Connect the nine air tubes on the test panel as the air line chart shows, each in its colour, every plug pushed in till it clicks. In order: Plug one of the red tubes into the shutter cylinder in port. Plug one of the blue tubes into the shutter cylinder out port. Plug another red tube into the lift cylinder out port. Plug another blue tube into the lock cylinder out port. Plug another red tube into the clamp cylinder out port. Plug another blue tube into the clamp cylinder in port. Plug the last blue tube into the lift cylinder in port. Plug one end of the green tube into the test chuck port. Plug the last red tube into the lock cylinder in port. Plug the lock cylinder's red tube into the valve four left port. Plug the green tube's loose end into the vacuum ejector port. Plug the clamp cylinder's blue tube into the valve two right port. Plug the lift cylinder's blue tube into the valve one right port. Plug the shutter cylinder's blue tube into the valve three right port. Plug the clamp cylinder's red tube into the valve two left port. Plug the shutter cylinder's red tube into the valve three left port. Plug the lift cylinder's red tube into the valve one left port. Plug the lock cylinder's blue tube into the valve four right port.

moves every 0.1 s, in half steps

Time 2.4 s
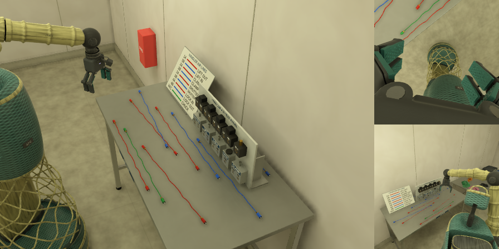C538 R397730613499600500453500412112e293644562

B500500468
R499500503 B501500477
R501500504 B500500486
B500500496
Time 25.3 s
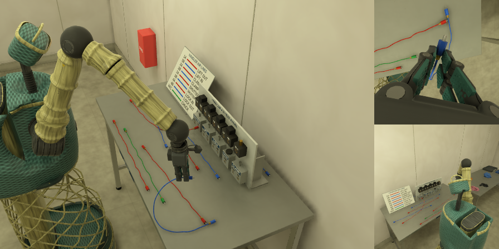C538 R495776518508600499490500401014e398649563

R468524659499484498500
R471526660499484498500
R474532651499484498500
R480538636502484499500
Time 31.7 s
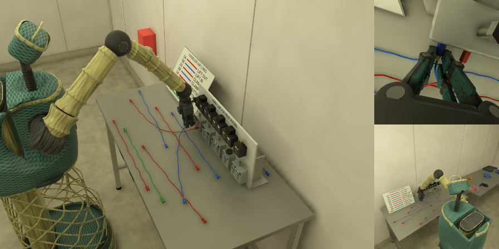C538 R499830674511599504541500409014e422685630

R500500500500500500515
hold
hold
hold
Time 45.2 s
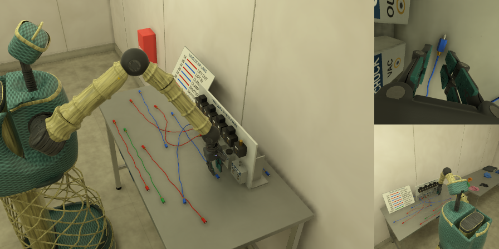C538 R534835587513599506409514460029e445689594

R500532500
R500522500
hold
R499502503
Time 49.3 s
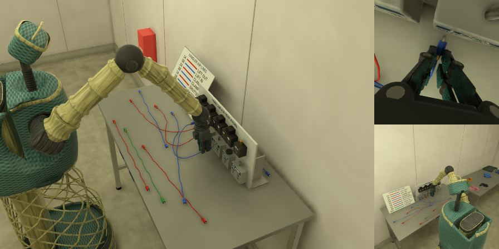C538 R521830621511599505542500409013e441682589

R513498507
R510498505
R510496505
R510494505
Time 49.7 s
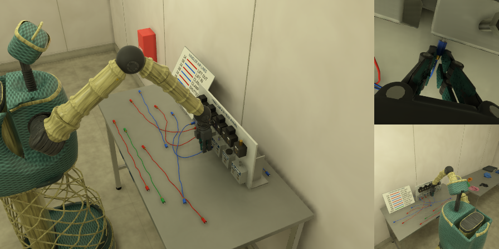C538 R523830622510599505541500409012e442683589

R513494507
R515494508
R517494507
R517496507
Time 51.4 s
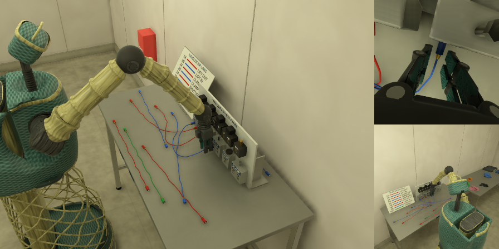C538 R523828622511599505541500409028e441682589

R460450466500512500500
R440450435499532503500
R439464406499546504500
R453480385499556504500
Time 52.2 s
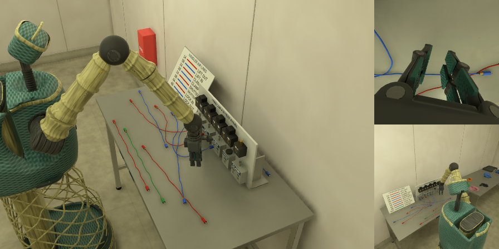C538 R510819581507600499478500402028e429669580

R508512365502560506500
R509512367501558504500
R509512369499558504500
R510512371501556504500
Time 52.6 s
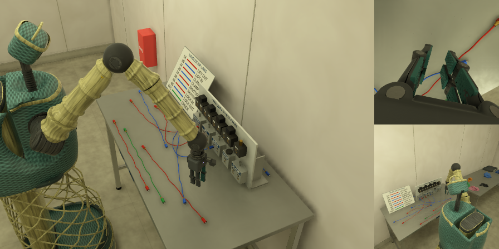C538 R512821552502600499438500422028e434672570

R508516378501550504500
R506520387501542502500
R506522404500530500500
R504526427500514500500
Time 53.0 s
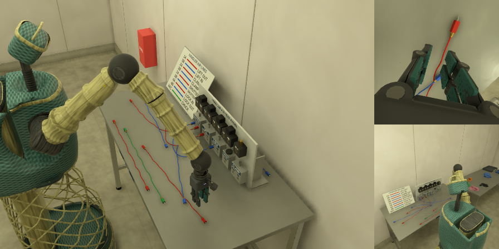C538 R513825530500600500418500443028e440678559

R503526449498504501500
R501520464
R500512481
R500504494
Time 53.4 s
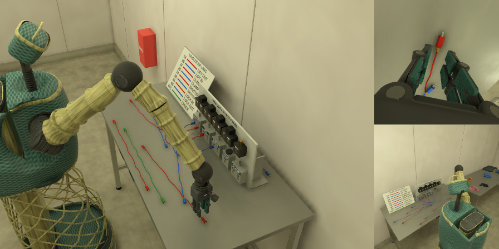C538 R514830519499600500416499446028e443682554

hold
hold
R501512502
R500524500
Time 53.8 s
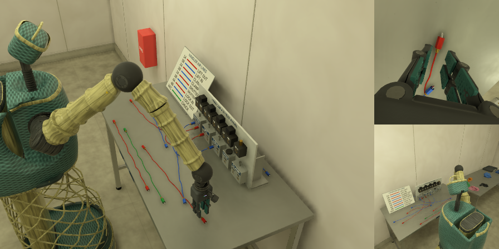C538 R514831519500600500416499446028e443683554

R500534500
R500536500
R501530502
R501518502
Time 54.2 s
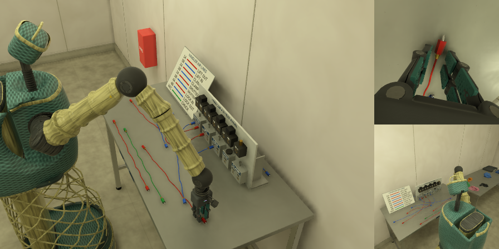C538 R515839519499600500416499446028e447687552

hold
hold
R498500501
hold
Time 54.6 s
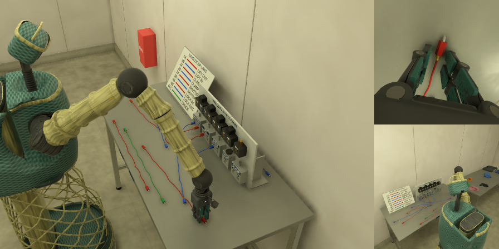C538 R515840519500600500416499446028e447688552

R499500503502500499472
hold
hold
R500498500
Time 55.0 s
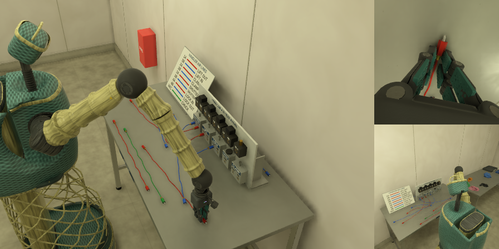C538 R514840519500600500416500446014e447688551

R501494502
R500474506498498501500
R502452514497490499500
R506440525497470499500
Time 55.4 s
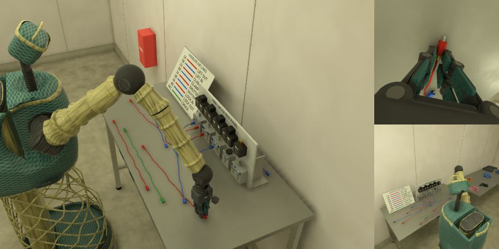C538 R515833521501600499419500441013e445684553

R506440534497452497500
R511452541497442497500
R512466546497440497500
R513478555497440497500
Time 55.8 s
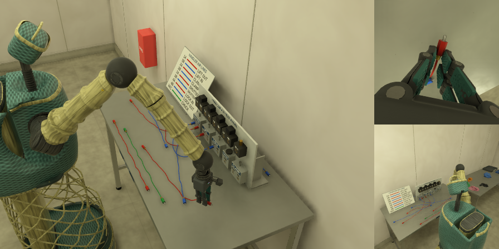C538 R517824529503600498446500416013e438677553

R515484560499440496500
R515490562499438496500
R515494562500440494500
R518500565500440494500
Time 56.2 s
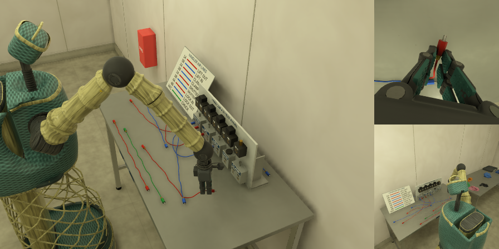C538 R521822544508600499495500400013e436675551

R522502571501440496500
R536510575501448496500
R548520573503458495500
R552526565503470497500
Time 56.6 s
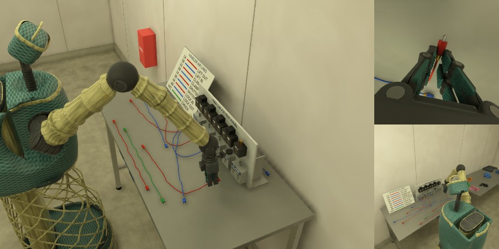C538 R529825559510599503531500405013e440679549

R551524555501480497500
R543520543501488497500
R532516536501492497500
R522512524
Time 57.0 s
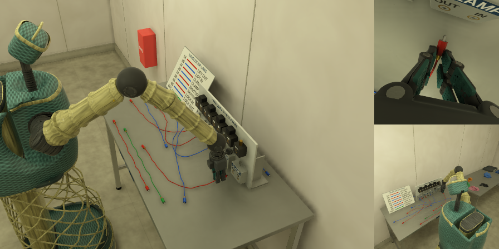C538 R538830568511599505540500408013e447687552

R517508515499498498500
R509502508500498500500
R501500504
hold
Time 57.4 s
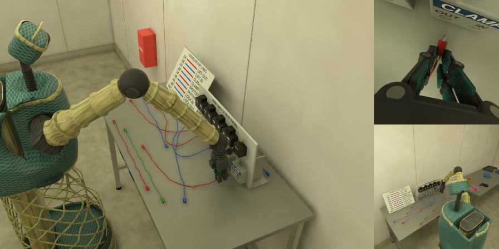C538 R540831570511599505541500409013e449689553

hold
R505498511
R512498519
R515498521
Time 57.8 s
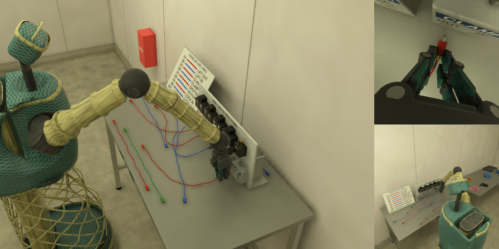C538 R541830572511599505541500409013e449690554

R515498514
R515498508
R513498507
R510498505
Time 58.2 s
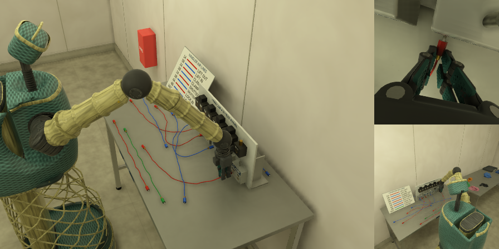C538 R544830574510599505541500409013e451691556

R510496505
R510494505
R513492507
R514492506
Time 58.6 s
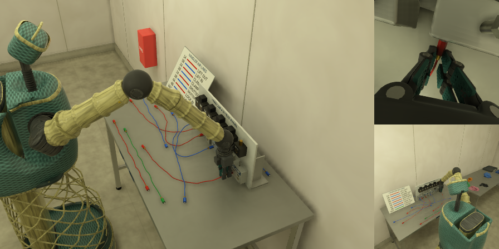C538 R545830574509599505541500409013e451692557

R517492507
R517494507
hold
R505496503
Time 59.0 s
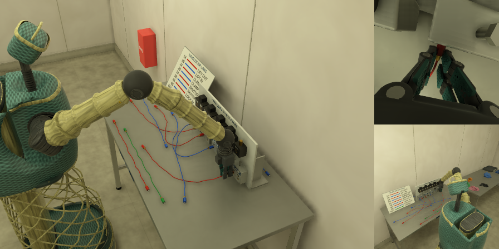C538 R546830575509599505541500409014e452693557

R497498499
R496498499
hold
hold
R498498501500498500515
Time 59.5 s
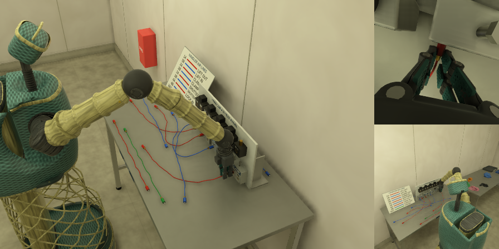C538 R546830575511599505541500409013e451692557

hold
R498498501500500500500
R498498501
Re500502485
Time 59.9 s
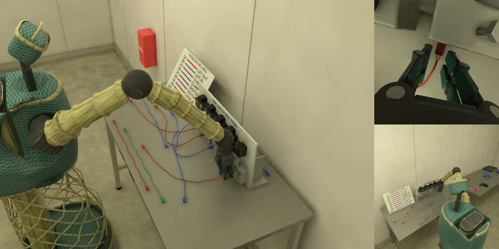C538 R546830575511599505541500409029e451692557

Re501506462
Re502512447
Re502516441
Re502518441
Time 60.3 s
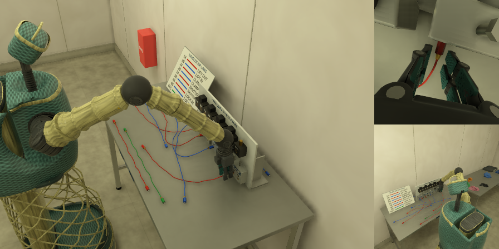C538 R546829575511599505541500409029e451694547

R498500501e502520441
Re502524439
Re502528439
Re502532439
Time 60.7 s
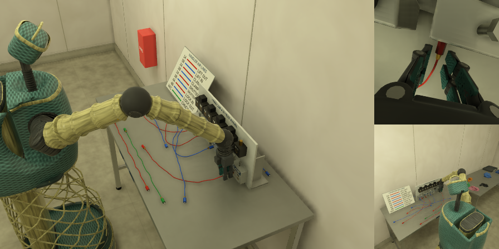C538 R546829575511599505541500409029e452699534

Re502534439
Re502538441
Re502542441
Re502546441
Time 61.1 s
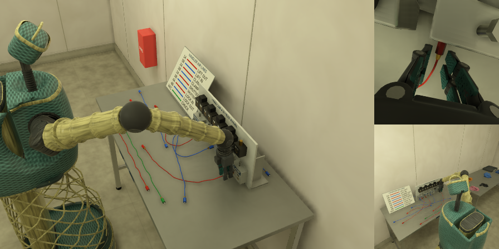C538 R546829575511599505541500409029e452707521

Re501548443
R496492499e497538451
R482474495e485510459
R458456494500496500500
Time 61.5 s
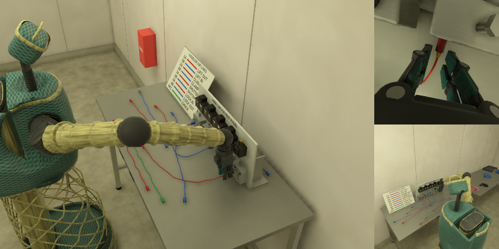C538 R545827574511599505541500409029e451714510

R421450502500490500500
R397458518501484502500e451460457
R390472543499478503500e462466472
R399486567497474503500e481472500
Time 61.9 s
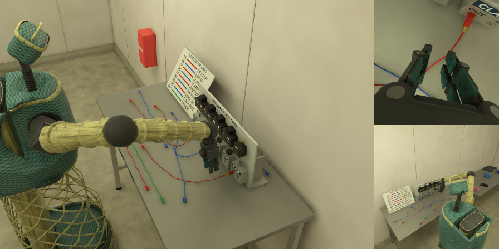C538 R528819576510599506549500413029e441705502

R414494592497474505500e501474529
R427498607499474504500e516478550
R435502613499476504500e522478564
R439504613499476503500e525480572
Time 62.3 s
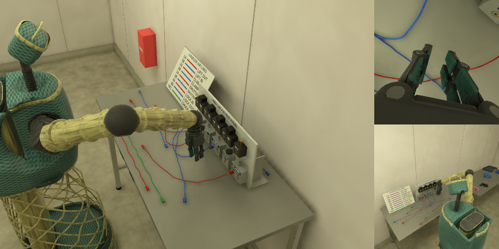C538 R510818596508600506565499424029e443699511

R442504615499476503500e526484576
R442504617501476502500e526488578
R442504617501476502500e525490580
R440504615499476503500e522490585
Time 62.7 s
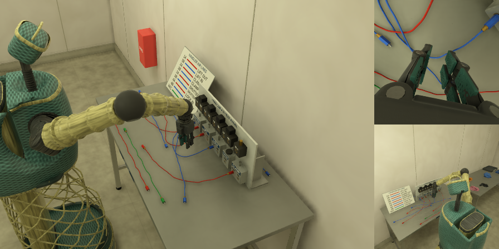C538 R496819623505600506579499438029e448696529

R442502615499476503500e521492588
R442502615501476502500e517496589
R442504617501476502500e517498593
R442504615500476500500e515502594
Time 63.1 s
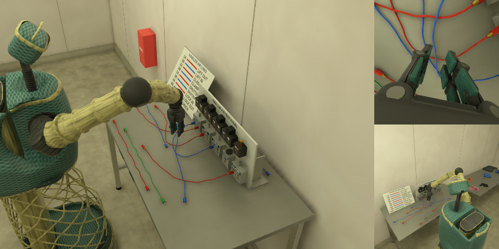C538 R484819645503600505587500451029e452694549

R442502615500476500500e513504594
R442504615501476502500e509508596
R442504615501478502500e505510597
R442504615500476500500e501514598
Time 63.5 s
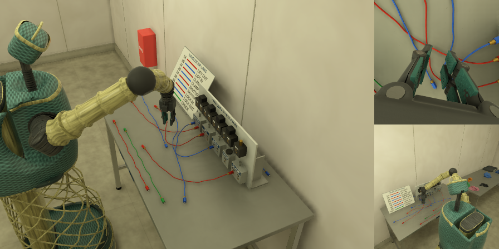C538 R470820672502600504595500470029e454696571

R442502615498476501500e499516599
R441502613498476501500e496518600
R443504612500476500500e493520599
R443504612500476500500e489524598
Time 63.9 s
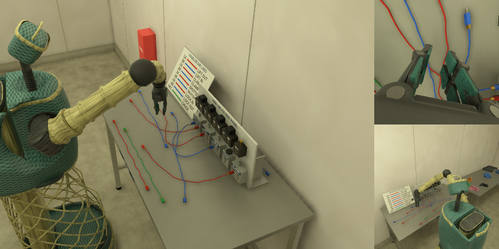C538 R457821697501600503599499488029e453699593

R443504612500478500500e484528597
R443504612500478500500e481530598
R443502612500476500500e478532597
R442502615500476500500e474536598
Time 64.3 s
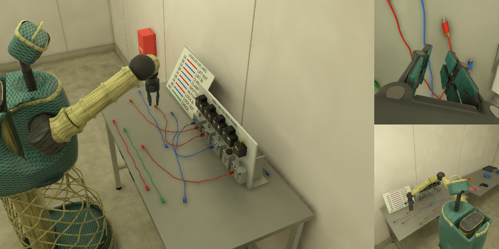C538 R446822718500600502600500503029e449706615

R441504613500476500500e470540597
R443504612500478500500e463538595
R442506610499478498500e458542595
R446508607499478498500e457548591
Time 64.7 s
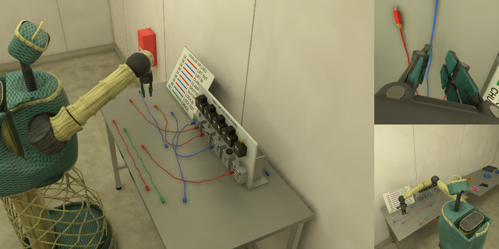C538 R432823746500600500597500522029e441715636

R451514597499482498500e457548583
R459518582502488499500e459542571
R468524565502494499500e469542556
R475526548e483546539
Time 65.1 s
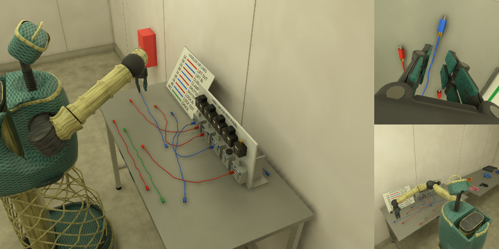C538 R423826763500600500595501532029e432725652

R485524532e489536526
R493516519e492518515
R496504508e496506508
hold
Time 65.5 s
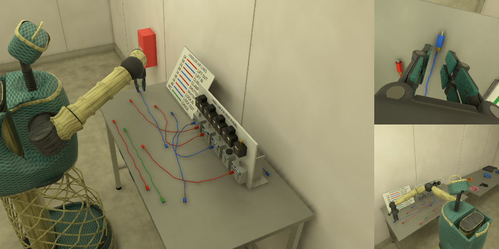C538 R420830769500600500595500532029e430731656

hold
R502500499
hold
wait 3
R499500498
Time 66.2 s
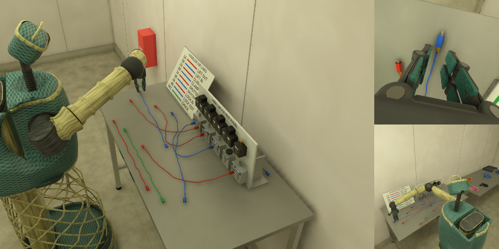C538 R420830769500600500595500532029e431731656

hold
hold
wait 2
R499512503500498500500
R497526505500494500500
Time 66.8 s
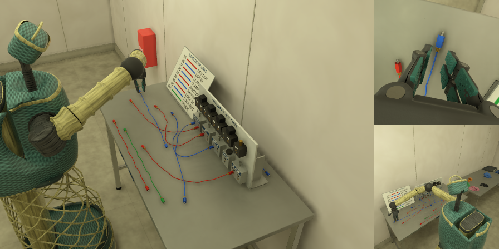C538 R420832769500600500594500533029e431731656

R497536505
R499538503500498500500
R498530501500498500500
R498520501
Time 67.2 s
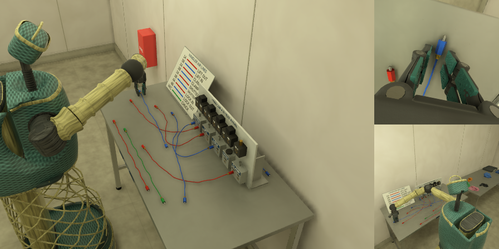C538 R420839770500600500594500535029e430735658

hold
R500502500
hold
hold
R499500498500500500471
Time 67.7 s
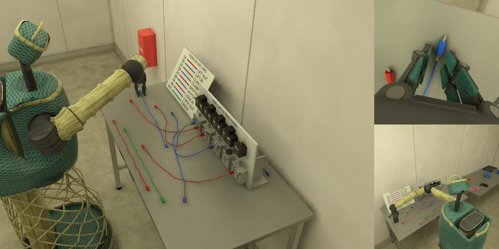C538 R420840770500600500594500535028e430736659

hold
R500500500
hold
R500496500
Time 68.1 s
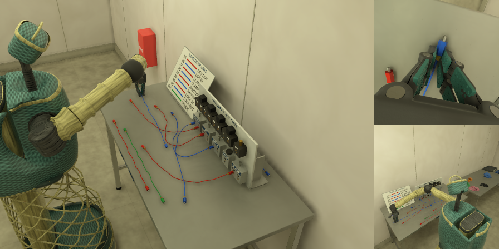C538 R420840770500600500594500535013e430736659

R502474493e507486489
R509448482500504500500e513466475
R522430455500510500500e525442452
R536424428500518500500e537426425
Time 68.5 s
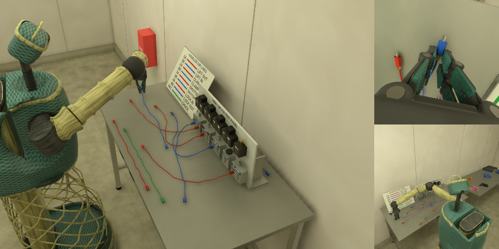C538 R423828763501600501595499530013e433729653

R548434405503522501500e547424408
R553450393501522502500e549434401
R557466388501522502500e547442397
R559476387501522502500e543450396
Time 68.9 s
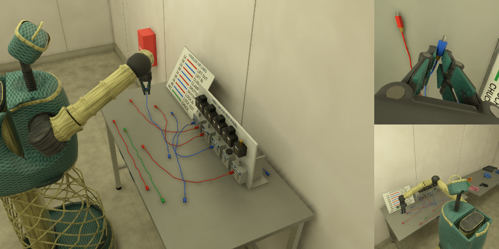C538 R435818741501600503599499514013e443713632

R558488385499522503500e539460398
R560496383499522503500e535466397
R560502383501522502500e531470398
R559502381500522500500e526472395
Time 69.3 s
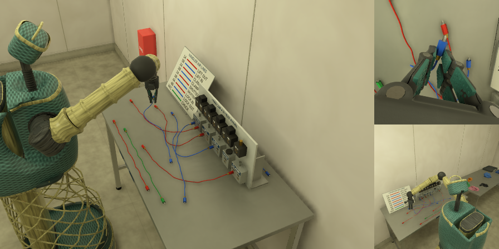C538 R447817716500600504600500498013e451705609

R559504381500522500500e522476397
R558504383500520500500e518480398
R558504383500520500500e516482397
R558502383500522500500e509484396
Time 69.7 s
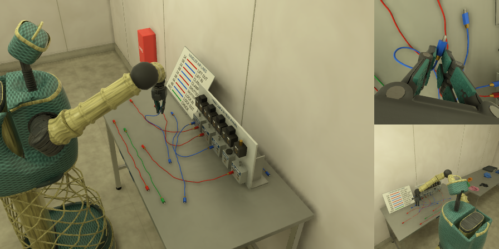C538 R460818690501600505598500482013e455700586

R558502385500522500500e506488398
R558504385500522500500e502490399
R558502385500522500500e499492398
R558502383500520500500e497498398
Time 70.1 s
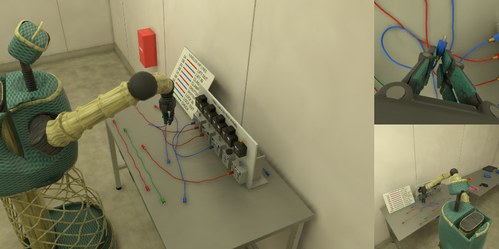C538 R472819668502600506595500468013e456698563

R558502385499520498500e492500400
R558504385499522498500e490502401
R556504386500522500500e487504404
R558502385500522500500e483506405
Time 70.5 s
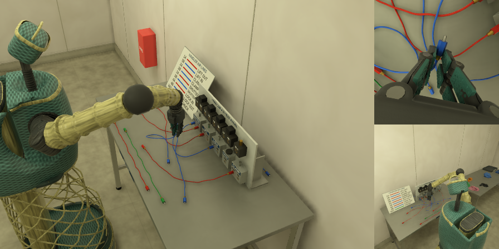C538 R486820640503600507587501451013e454699541

R558504383499522498500e481512405
R558502385501520497500e478514409
R558502385501520497500e475514414
R558502385499522498500e474518418
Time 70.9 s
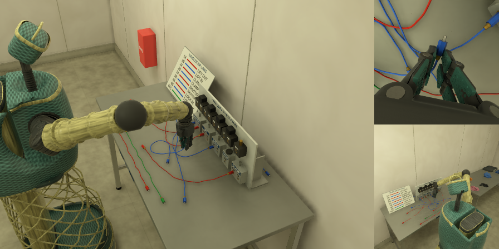C538 R499820615505600508579501438013e449702520

R558502385499522498500e475522422
R558502385499522498500e475522426
R558502385499522498500e475524432
R558502385499522498500e474524437
